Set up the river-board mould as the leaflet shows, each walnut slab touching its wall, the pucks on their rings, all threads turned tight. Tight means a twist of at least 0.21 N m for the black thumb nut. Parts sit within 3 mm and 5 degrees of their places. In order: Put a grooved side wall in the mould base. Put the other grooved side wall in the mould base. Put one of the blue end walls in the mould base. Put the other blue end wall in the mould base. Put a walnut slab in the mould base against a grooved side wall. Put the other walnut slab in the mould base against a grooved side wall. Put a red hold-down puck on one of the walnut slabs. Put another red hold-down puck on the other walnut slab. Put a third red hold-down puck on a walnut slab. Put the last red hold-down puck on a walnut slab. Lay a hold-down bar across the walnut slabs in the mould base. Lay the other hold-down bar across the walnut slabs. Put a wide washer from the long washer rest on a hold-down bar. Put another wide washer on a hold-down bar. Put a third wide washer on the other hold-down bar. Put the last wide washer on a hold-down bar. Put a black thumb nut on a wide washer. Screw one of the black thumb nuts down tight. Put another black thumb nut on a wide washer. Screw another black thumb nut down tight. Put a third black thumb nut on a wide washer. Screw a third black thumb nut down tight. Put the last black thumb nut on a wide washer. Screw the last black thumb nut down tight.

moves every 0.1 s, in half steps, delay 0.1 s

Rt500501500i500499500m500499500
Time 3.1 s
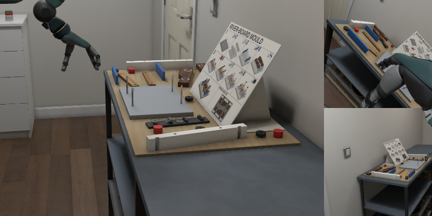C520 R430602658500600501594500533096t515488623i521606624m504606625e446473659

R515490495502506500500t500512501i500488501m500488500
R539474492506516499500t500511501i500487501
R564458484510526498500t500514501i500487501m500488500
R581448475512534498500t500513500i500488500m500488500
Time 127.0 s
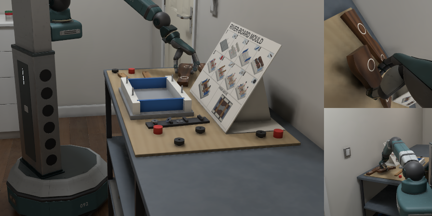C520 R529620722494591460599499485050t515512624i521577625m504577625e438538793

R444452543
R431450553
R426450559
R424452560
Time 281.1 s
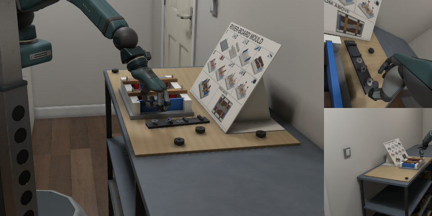C520 R500617581500600500572500430015t517526607i517568608m506543574e418530655

R500530500
R500522500
R500518500
R500510500
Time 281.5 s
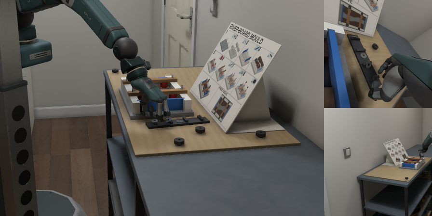C520 R499624581500600500572500430015t517526607i517568608m506543574e419534654

hold
Rt500505500i500495500
hold
Ri501495499
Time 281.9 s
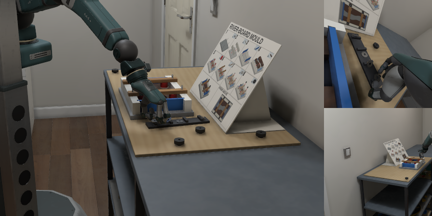C520 R499626581500600500572500430014t517526606i517567608m506543574e419534654

Ri501494499
Ri501494499
Rt500502501
Rt501503500i500494499
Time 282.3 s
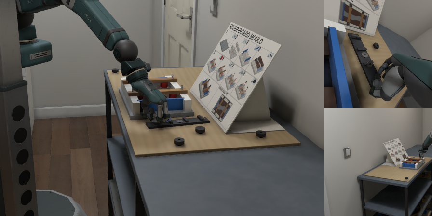C520 R500626581500600500572500430008t517530606i518563608m506543574e420534654

Rt501499500i500498499
Rt501501499i500496497m500500498
Ri501496497m500500497
Rt501503499i501495498m500500497
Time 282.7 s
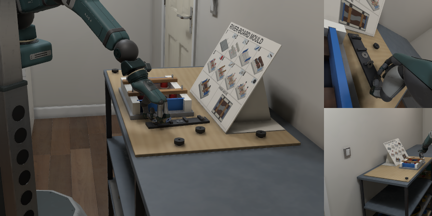C520 R500626581500600500572500430007t517531606i518562608m506543574e420534654

Rm500500497
Rm500500497
hold
Rm500500497
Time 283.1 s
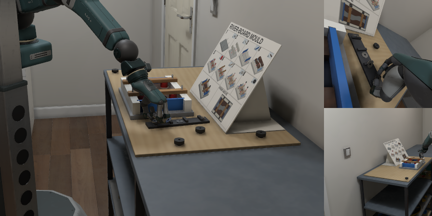C520 R500626581500600500572500430006t517532606i518562608m506543570e420534654

hold
R496494498m500500497
R496488500
R496480500
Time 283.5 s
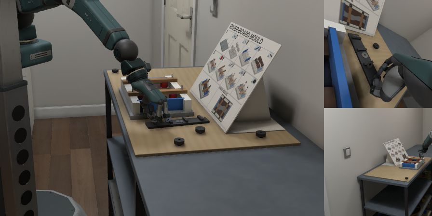C520 R499625581500600500572500430006t517532606i518562608m506543566e419534654

R496474504t500501499m500501499
R487462512i500496499m500501501
R477444524m500500502
R466428541
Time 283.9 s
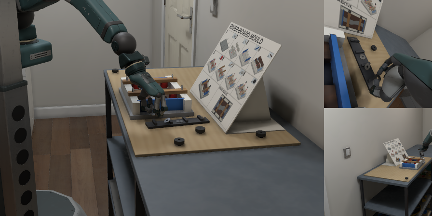C520 R497619583500600500572500430006t517531606i518562608m506544566e418529655

R461422556
R463438578500496500500
R470460597502492501500i501496498m500500501
R475482608501488503500t500502499
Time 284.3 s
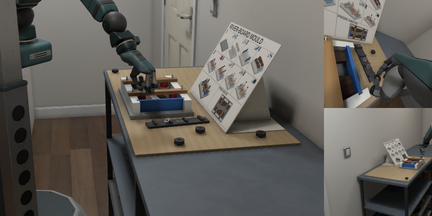C520 R491606593501600499572499431006t517531606i518561609m506544567e411511664

R478494612501488503500m500500499
R476500611502488501500t500503499i501495498m500501498
R471500611502488501500
R467500611502486501500t500503498m500501498
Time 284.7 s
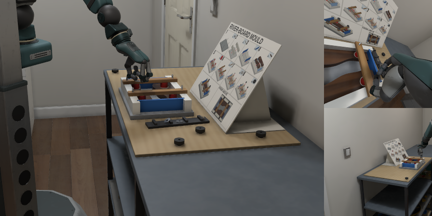C520 R485604618501600500578499438006t517531607i518561608m506544566e405499675

R465500610502486501500
R462500608502486501500
R460502598502488501500
R469512572502490501500
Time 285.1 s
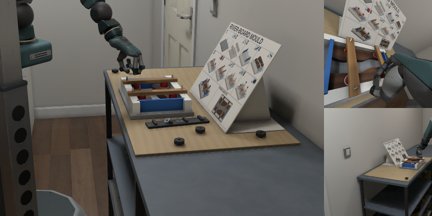C520 R477604640500600500584499446007t517531607i518561609m506545565e398491686

R482520545
R494518521t500502498i500497498
Rm500499502
hold
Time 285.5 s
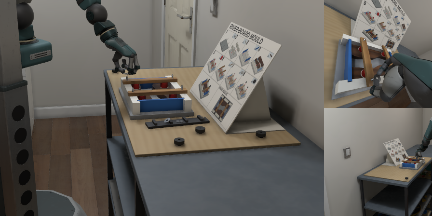C520 R473607648500600500586500449007t517531607i518561608m506545565e396488690

Rm500499502
R503500499m500500502
R504502500500498500500
R505504503
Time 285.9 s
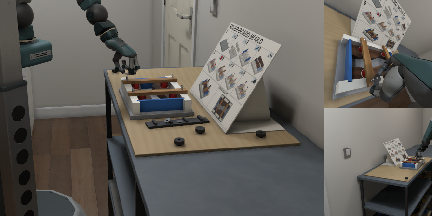C520 R473607648500600500586500449006t517531607i518562608m506544567e396488690

R505508503
R502510501
R500514500
R500516500
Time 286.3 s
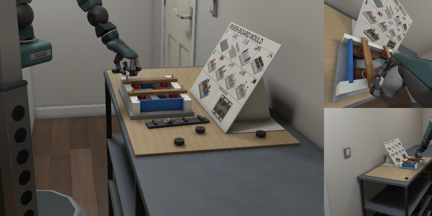C520 R474608649500600500586500449007t517531607i518562608m506544568e397489689

R500516500
R500520500
hold
hold
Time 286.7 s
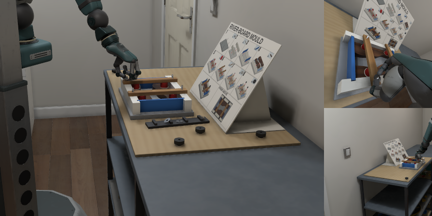C520 R474612649500600500586500449007t517531606i518562608m506544568e399490688

hold
Rt500501499i501498499
Rt500500499i500499500
Rt500498500i500502500
Rt500495502i499505500
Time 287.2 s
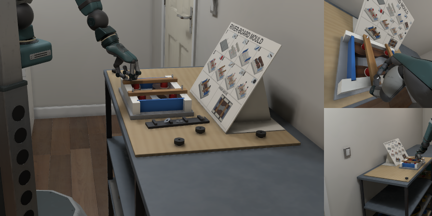C520 R474612649500600500586500449007t517531606i518562608m506544568e399491688

Rt499495501
Rt500497500m500500503
Rm500500504
Rm500500505
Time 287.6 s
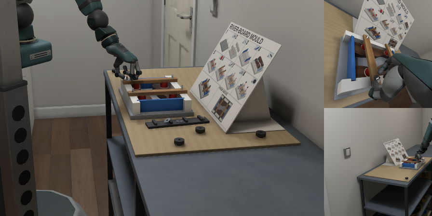C520 R474612649500600500586500449014t517526607i517566608m506544569e399491688

hold
hold
Rm500500501
hold
R500490500
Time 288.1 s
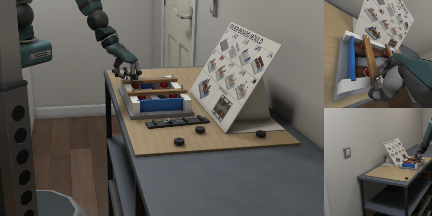C520 R474612649500600500586500449014t517526607i517567608m506544574e399491688

R500472500
R500460500
R500458500
R500470500
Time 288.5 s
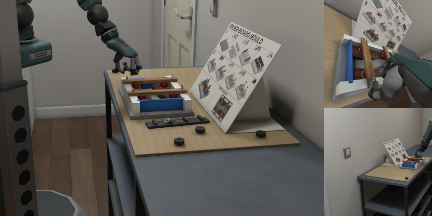C520 R474607649500600500586500449014t517526607i517567608m506544574e397489689

R500486500
hold
hold
R516500477501504498500i500501500
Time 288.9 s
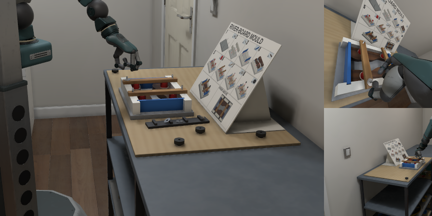C520 R474603649500600500586500449014t517526607i517567608m506544574e394487691

R533500452501510498500
R549502428504514497500
R555504418504516497500
R557506412504516497500
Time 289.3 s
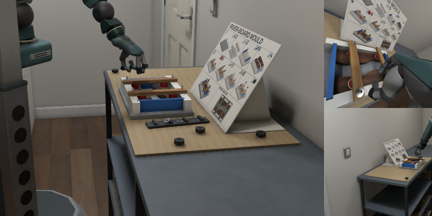C520 R481604638501600502582500443014t517526607i517568608m506544574e399491687

R558510411504514497500
R560514411502512496500
R561518414502512496500
R562520417502512496500
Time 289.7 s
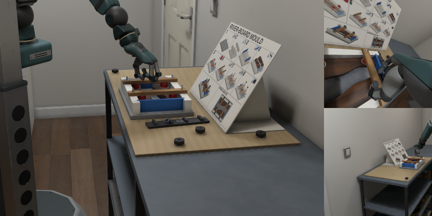C520 R494606620503600505576501435015t517526607i517568608m506544574e408500677

R562524417502510496500
R560526416500510496500
R560526416500508496500
R558526415500508496500
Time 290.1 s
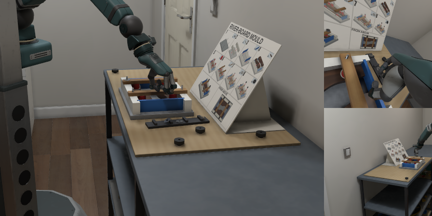C520 R507611603505600506571501430015t517526607i517568608m506544574e418515667

R555524418502508496500
R546520431502508496500
R534514450
R518508473
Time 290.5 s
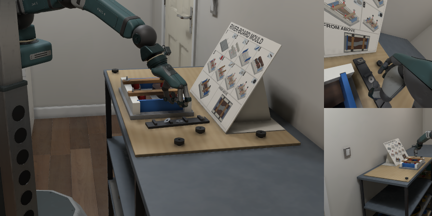C520 R517616588507599508568501426015t517526607i517568608m506544574e425538658

hold
hold
hold
R500518500499500497500
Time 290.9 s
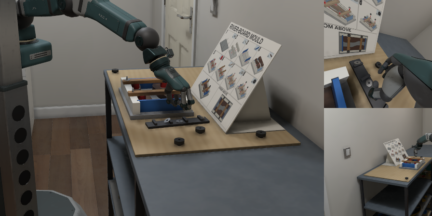C520 R519616586508599507567500426015t517526607i517568608m506544574e426545656

R499536502497500496500
R499544502497500496500
R499540502497500496500
R499532502
